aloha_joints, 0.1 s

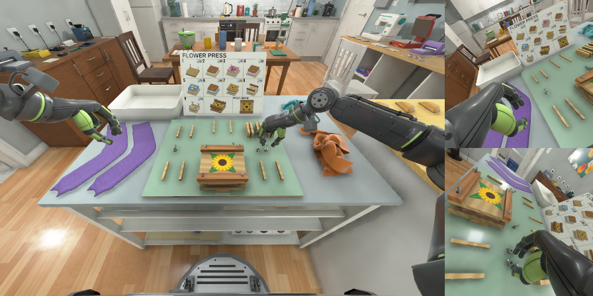R joints 87 52 -85 93 105 -60 -29, 515 -179 857, 0 0 -100, 41 91 0, 21, tips 15 29 124, 24 65 125, 6 64 125, -10 40 66, -21 39 59. L joints 81 84 -54 121 90 -76 45, 416 310 981, 0 -27 -96, -100 -1 0, 24, tips 15 -28 124, 24 -67 125, 6 -67 125, -10 -40 67, -22 -39 60. Torso joints 285. Base. Head 0 46. Camera 102 0 1255, 70 0 -72, 0 -100 0
[1.406, 1.459, -0.943, 2.115, 1.567, -1.321, 0.778, 0.25, 0.015, -0.028, 0.124, 0.024, -0.067, 0.125, 0.006, -0.067, 0.125, -0.010, -0.040, 0.067, -0.022, -0.039, 0.060, 1.527, 0.909, -1.476, 1.626, 1.841, -1.051, -0.510, 0.21, 0.015, 0.029, 0.124, 0.024, 0.065, 0.125, 0.006, 0.064, 0.125, -0.010, 0.040, 0.066, -0.021, 0.039, 0.059, 0.285, 0.000, 0.000, 0.000, -0.001, 0.801]

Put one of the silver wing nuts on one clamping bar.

[1.406, 1.459, -0.943, 2.115, 1.567, -1.321, 0.778, 0.25, 0.015, -0.027, 0.124, 0.023, -0.066, 0.125, 0.006, -0.067, 0.125, -0.010, -0.040, 0.067, -0.021, -0.039, 0.060, 1.506, 0.842, -1.459, 1.574, 1.878, -1.081, -0.608, 0.18, 0.015, 0.033, 0.123, 0.024, 0.063, 0.125, 0.006, 0.063, 0.124, -0.010, 0.040, 0.065, -0.021, 0.040, 0.058, 0.285, 0.000, 0.000, 0.000, 0.000, 0.801]
